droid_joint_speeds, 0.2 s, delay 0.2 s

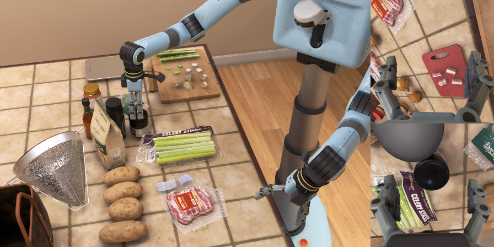R joints 14 41 87 40 -101 51, 430 -498 1034, 1 0 -100, -80 -60 -1, 104. L joints 46 -1 60 23 -100 23, 615 138 1095, 7 -39 -92, -28 88 -40, 104. Torso joints 663. Camera 1381 370 2062, -62 -43 -66, -56 83 -1

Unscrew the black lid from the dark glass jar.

[-0.02, -0.07, -0.12, -0.08, 0.12, -0.07, 0.00, 0.01, 0.00, -0.01, 0.00, 0.01, 0.00, 0.00, 0.000]
